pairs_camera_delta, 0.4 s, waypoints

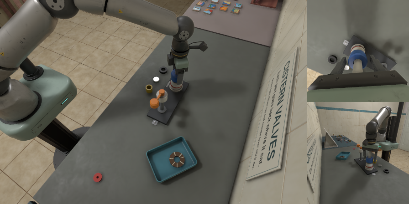R 106 -120 729, 4 55 84, 15 82 -55, 73. Camera 646, -4 -55 -83

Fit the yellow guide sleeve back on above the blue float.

position x=-1 y=-13 z=-20
